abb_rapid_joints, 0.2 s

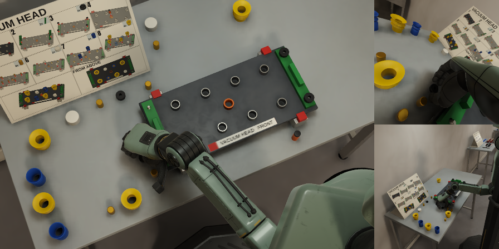R joints -66 -7 103 10 -60 -17, 215 424 862, -1 0 -100, 16 99 0, 33, tips 20 30 148, 30 82 150, 8 82 149, -13 48 79. Torso joints 789. Base. Camera -95 165 2245, 30 13 -94, 41 -91 1
MoveAbsJ [-65.7,-7.3,103.1,10.5,-60.3,-17.1], vmax, fine, tool0;
g_MoveTo 33.4;
Set_thumb [19.5,29.6,148.3];
Set_index [30.5,81.9,149.7];
Set_middle [7.8,82.2,149.3];
Set_ring [-13.3,48.4,79.3];
Set_torso [789.0];
Set_base [0.0,0.0,0.0];

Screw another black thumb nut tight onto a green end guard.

MoveAbsJ [-65.8,-7.4,102.6,10.5,-59.7,-17.1], vmax, fine, tool0;
g_MoveTo 27.4;
Set_thumb [19.5,32.6,148.3];
Set_index [30.5,77.9,149.7];
Set_middle [7.8,78.2,149.3];
Set_ring [-13.3,48.4,78.8];
